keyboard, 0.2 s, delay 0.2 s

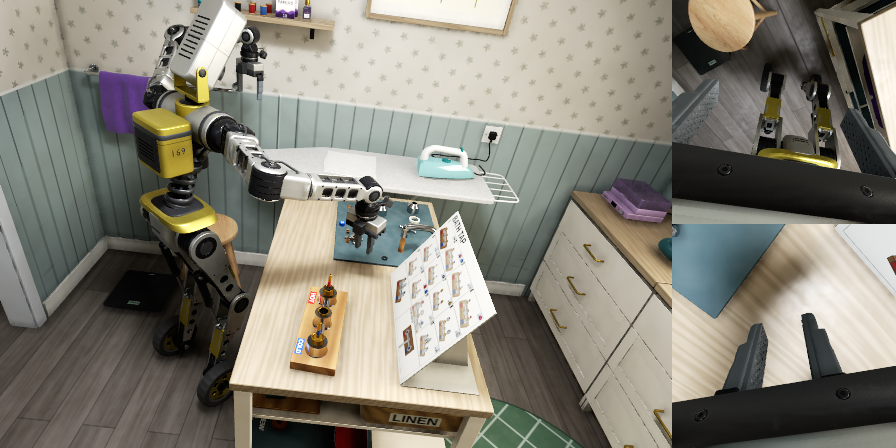R 168 739 1060, 8 99 11, 78 0 -62, 32. L -286 494 1690, 0 100 0, 74 0 -67, 110. Base. Camera 852, 6 53 84, 99 -11 0

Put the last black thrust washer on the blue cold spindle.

R> d28 f15 w27 k1 e6 j2
